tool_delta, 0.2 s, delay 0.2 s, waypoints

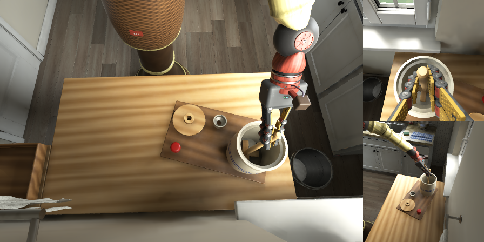R 250 556 130, 7 80 -60, -99 -1 -12, 16. Camera 828, -1 95 32, 100 1 0

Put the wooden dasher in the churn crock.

R491502494501500501484
